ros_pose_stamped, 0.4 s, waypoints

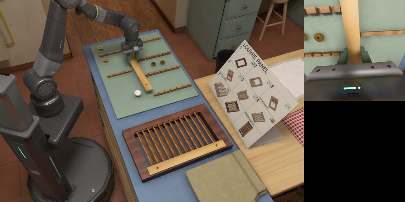R 436 -329 933, 0 0 -100, -62 78 0, 35. Base. Camera -695 -747 2001, 62 17 -76, 27 -96 0
pose: {position: {x: 0.4355, y: -0.3291, z: 0.9332}, orientation: {x: 0.328, y: -0.945, z: 0.000, w: 0.001}}
gripper: {position: 0.0350}
base: {forward: 0.0000, left: 0.0000, turn_left: 0.000}

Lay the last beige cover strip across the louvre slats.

pose: {position: {x: 0.3914, y: -0.3549, z: 0.9841}, orientation: {x: 0.413, y: -0.911, z: -0.005, w: -0.002}}
gripper: {position: 0.0000}
